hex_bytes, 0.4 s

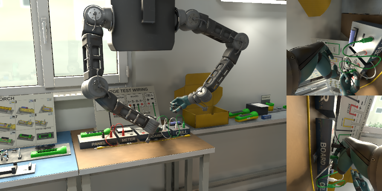R 85 490 1481, 63 46 62, -62 -18 77, 0, tips 14 36 106, 19 57 108, 7 44 66, -10 42 59. L 159 395 1514, -83 52 -22, 26 1 -96, 13, tips 17 -27 106, 17 -67 108, 6 -44 74, -10 -40 66. Base. Camera 543, 0 19 98, 100 2 0

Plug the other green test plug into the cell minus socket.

7668236C182F8137B7DA37FE7688227EA8948247FA80385D8017F283581F87C7EA8018E07FBBF77EE87C82C7E9771833800800800800800800800800800
